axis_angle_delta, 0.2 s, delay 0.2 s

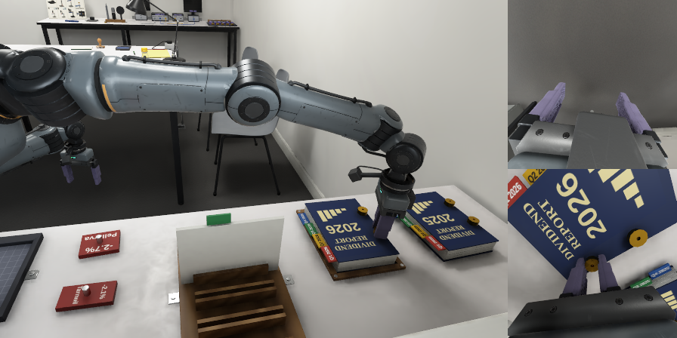R 124 -907 807, 0 0 -100, 99 -14 0, 23. L 490 44 635, 0 0 -100, 0 -100 0, 94. Base. Camera -473 -604 1310, 86 1 -52, 5 -100 5

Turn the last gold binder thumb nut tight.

right position: 0.0 0.1 0.1; rotation: -0.01 -0.02 -1.00 17.1; gripper: 0.0
left position: 0.0 0.0 0.0
base: 0.0 0.0 0.0
